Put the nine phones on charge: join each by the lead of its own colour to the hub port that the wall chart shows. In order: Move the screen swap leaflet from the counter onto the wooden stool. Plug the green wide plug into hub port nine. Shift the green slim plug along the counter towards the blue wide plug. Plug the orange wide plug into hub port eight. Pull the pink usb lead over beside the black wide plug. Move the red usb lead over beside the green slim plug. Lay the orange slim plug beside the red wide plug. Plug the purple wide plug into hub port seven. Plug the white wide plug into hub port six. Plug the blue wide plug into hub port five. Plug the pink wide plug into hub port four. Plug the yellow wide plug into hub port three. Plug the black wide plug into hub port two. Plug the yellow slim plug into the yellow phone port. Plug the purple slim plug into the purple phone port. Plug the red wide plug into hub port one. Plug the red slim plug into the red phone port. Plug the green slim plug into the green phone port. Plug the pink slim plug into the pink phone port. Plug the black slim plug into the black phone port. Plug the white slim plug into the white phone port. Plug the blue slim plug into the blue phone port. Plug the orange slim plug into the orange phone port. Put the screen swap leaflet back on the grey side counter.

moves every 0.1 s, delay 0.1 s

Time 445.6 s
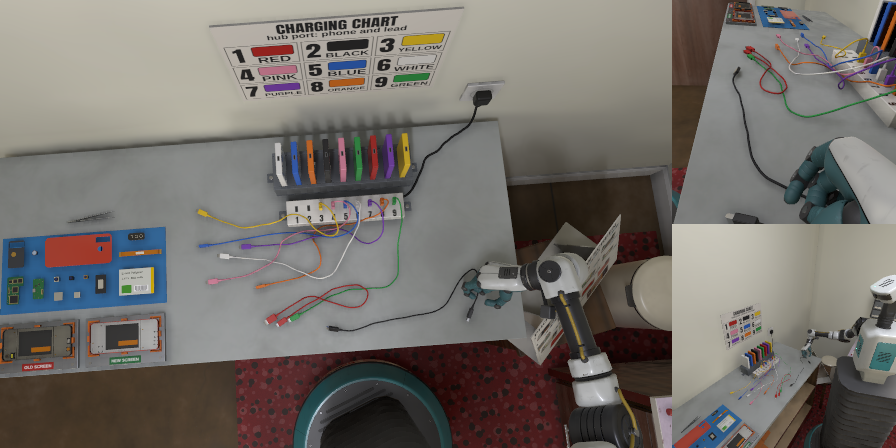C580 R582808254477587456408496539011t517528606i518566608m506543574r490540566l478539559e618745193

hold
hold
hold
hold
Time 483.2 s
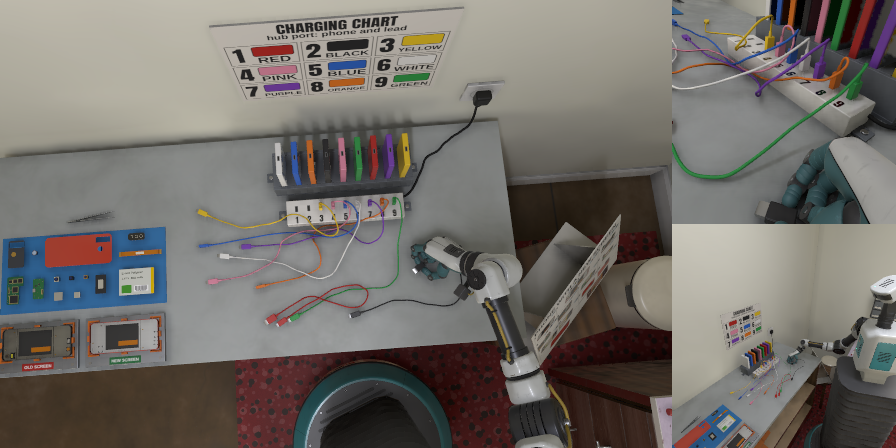C580 R550819276459588474442497581004t519533605i519561607m507544573r490540564l479539558e594760193

Rt500512495m500500497r500500497l500500498
Rm500500497l500500498
Rt500513494m500500497r500500497l500500498
Rm500500497l500501498
Rm500500497r500501497l500501498
hold
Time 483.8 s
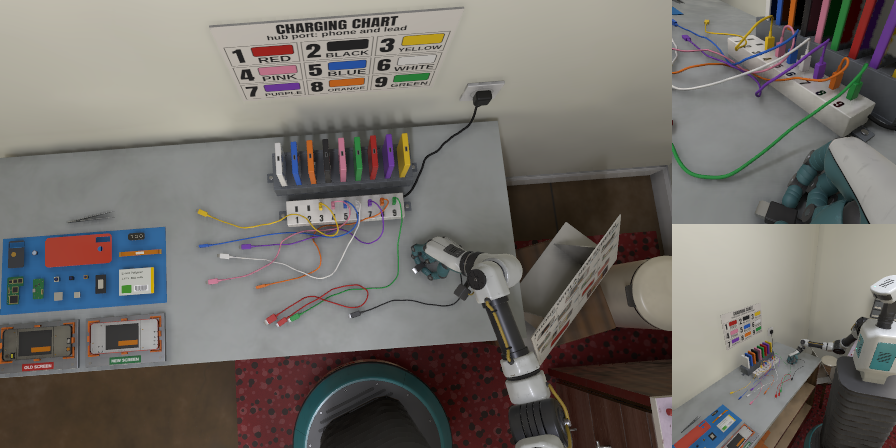C580 R550819276459588474442497581004t519534606i518560608m507544567r490540559l479540554e594760193

Rm500500497r500501498l500501498
R498500499t500511495i502490494r499501498
R498494499t500510496i502491495m500501498l500501498
R498484500t500508497i501493496r499501499
R499474499500500499500t500504498i501495498m500501499r500501499
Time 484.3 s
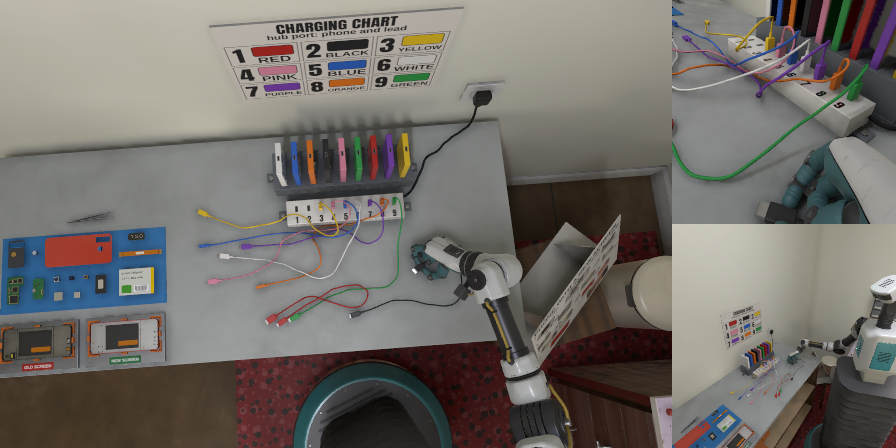C580 R549818276459588474442497581004t518534606i518561608m507544564r490542557l478541552e595760192

R502468497502503495500t500503499i501496499r500501500
R504463494506507489500m500500501l501500501
R504460491509510484500t500504499i501496498r500500501
R504453488511513481500t500505498i500495497
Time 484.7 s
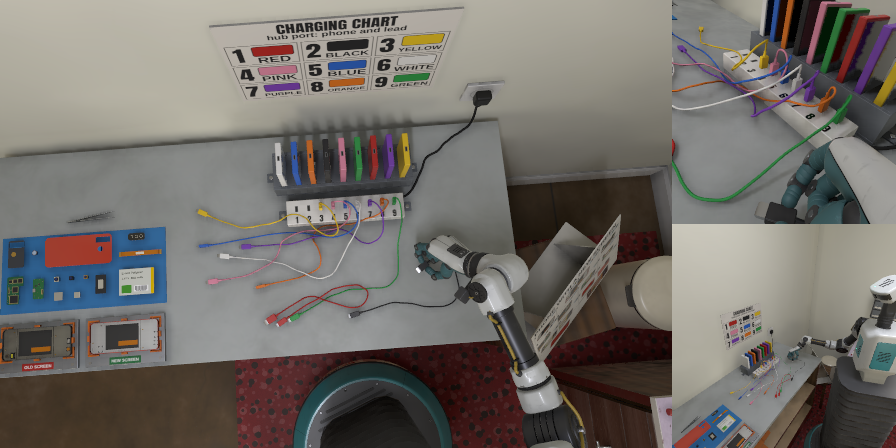C580 R551805275465591479445498584004t518534606i518561608m507545563r490543556l478542551e602759188

R505447487513516479500t501506497
R505441487513519478500i501494497m500500499r500501499l500500499
R505439487512522479500t501507496i502493496
R503439488509523481500t500507497i501493496
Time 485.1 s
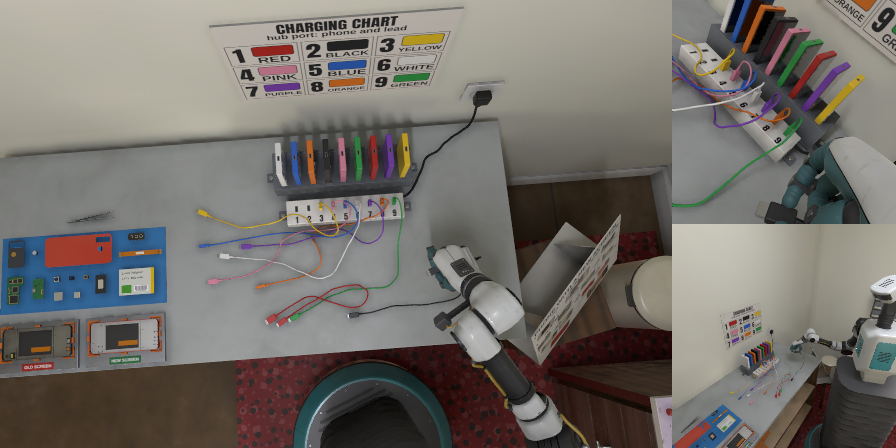C580 R554780270496600504468495595004t518534606i518561608m507545564r490543557l478542551e596765180

R501441488506522482500
R498443488503522483500
R495444487501522484500
R494444487500522484500
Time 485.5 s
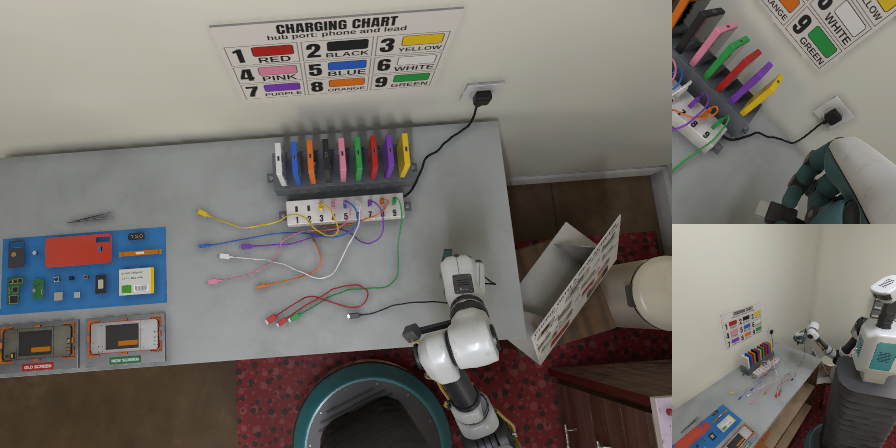C580 R556758266519598511495490599004t518534606i518561608m507545563r490543556l478542551e567769185

R493442488499522483500
R492441489498522482500
R491438490498522481500
R491438491499522480500
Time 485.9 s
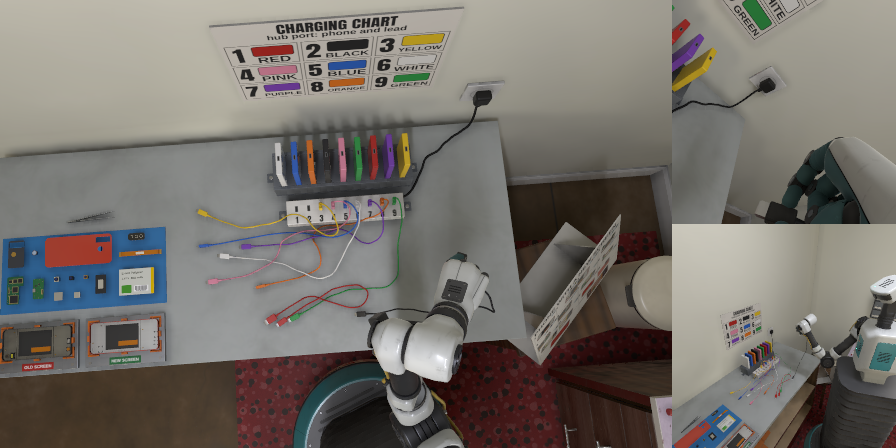C580 R555733261542591501526487596004t518534606i518561608m507545563r490543556l478542551e535757196

R490438491501522479500
R488439491502521479500
R486438491504519479500
R485438492505517478500
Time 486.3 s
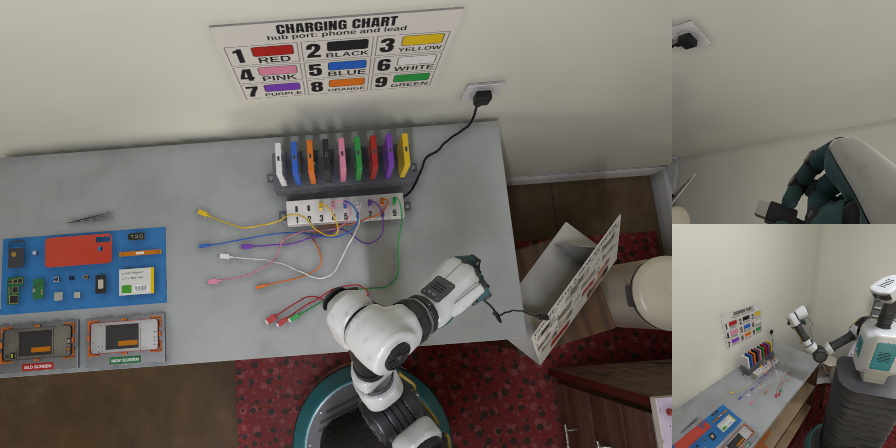C580 R553706256564575484550475583004t518534606i518561608m507545563r490543556l478542551e522741205

R485439493506516477500
R486442494507515477500
R488446495507513478500
R490454496505511481500
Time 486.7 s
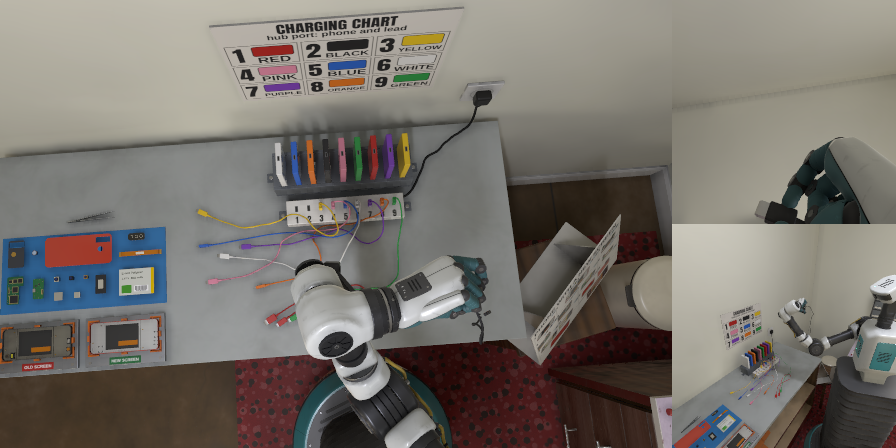C580 R547680253579554473556451566004t518534606i518561608m507545563r490543556l478542551e517729211

R492466497504508486500
R495479497502505491500
R498491498501502495500
Rt501505498i501495498
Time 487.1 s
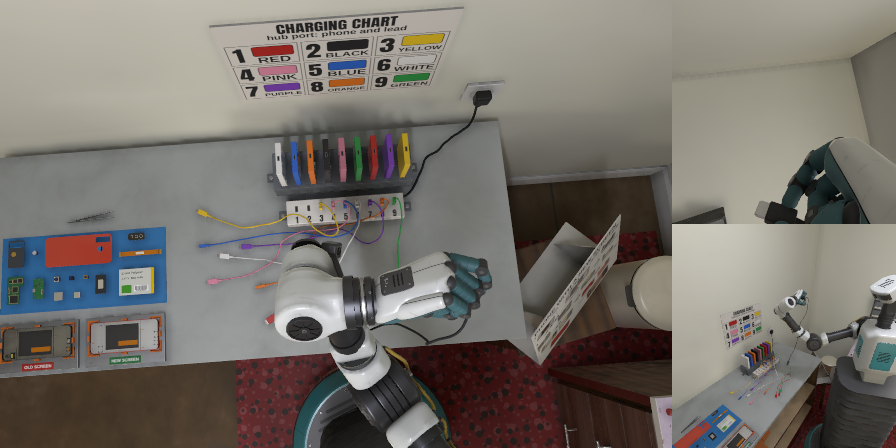C580 R544664252586539465552435556004t518534606i518561608m507545563r490543556l478542551e518722216

Rt500503499i500497499
Rm500500501r500499501l500500501
Rm500500502l500499502
Rr500499502
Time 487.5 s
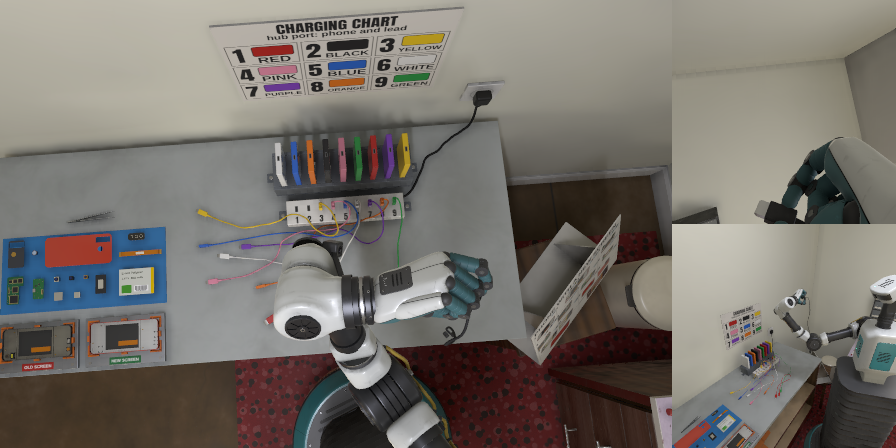C580 R544664252586537465551434556004t518534606i518561608m507545563r490543557l478542551e518722216

hold
hold
R499500498
hold
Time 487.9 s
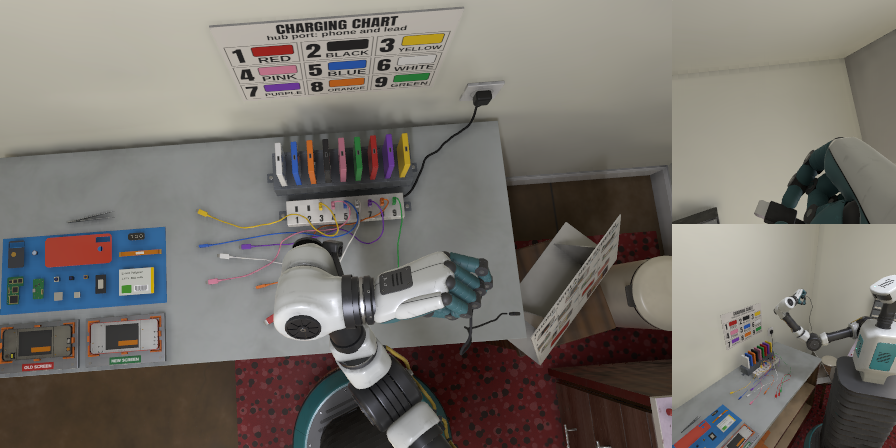C580 R544664252586537465551434556004t518534606i518561608m507545565r490542558l478541553e518722216

hold
hold
hold
hold
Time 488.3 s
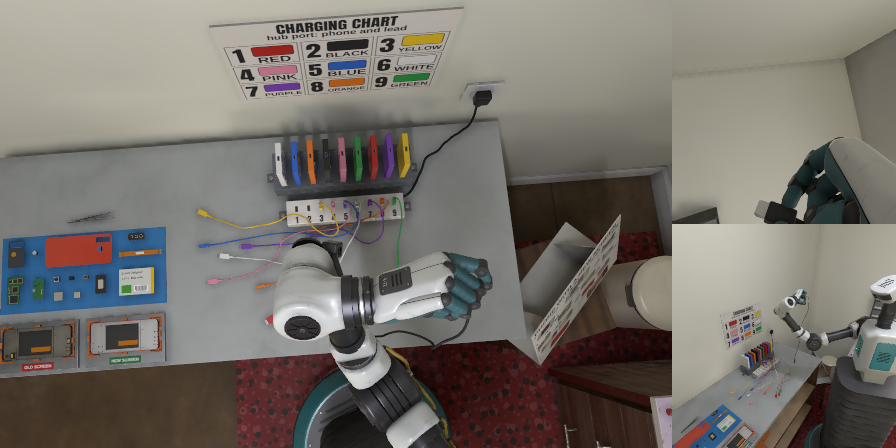C580 R544663252586537465551434556004t518534606i518561608m507545565r490542558l478541553e518722216

hold
hold
hold
B502502502
